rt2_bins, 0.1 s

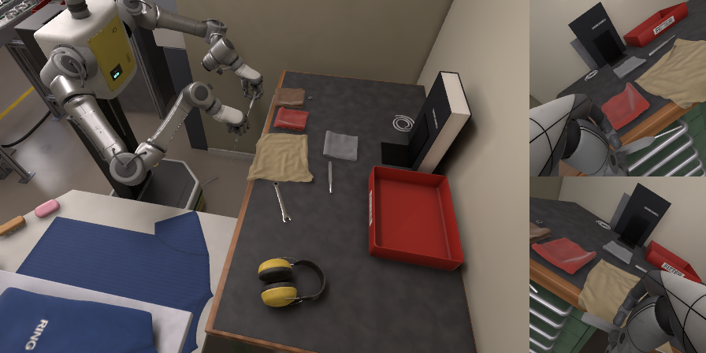R 652 -153 993, 9 10 -99, 100 -1 9, 0, tips 17 37 122, 20 60 123, 7 48 69, -11 46 62. L 664 69 992, 9 -6 -99, -99 6 -9, 0, tips 18 -39 123, 19 -61 124, 7 -48 69, -11 -47 60. Base. Camera 918 -995 1820, -12 61 -78, 98 18 -1

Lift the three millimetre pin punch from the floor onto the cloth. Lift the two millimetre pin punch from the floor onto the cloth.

0 128 128 128 128 128 128 255 128 128 128 128 128 128 128 128 128 128 128 128 128 128 128 128 128 128 255 128 128 128 128 128 128 128 128 128 128 128 128 130 126 128
